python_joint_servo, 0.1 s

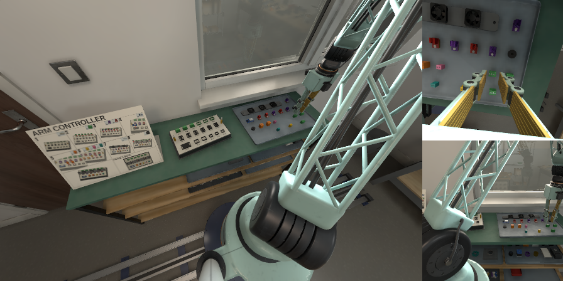R joints 49 37 109 0 34 -51, 509 -547 891, 0 0 -100, 4 -100 0, 34. Torso joints 76. Base. Camera 48 188 1495, 55 -18 -82, -31 -95 0
arm.servo_j([0.850, 0.649, 1.904, -0.002, 0.588, -0.887])
arm.gripper.move(0.034)
torso.move(0.076)
base.move(0.000, 0.000, 0.000)

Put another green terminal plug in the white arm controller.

arm.servo_j([0.852, 0.672, 1.913, -0.002, 0.556, -0.887])
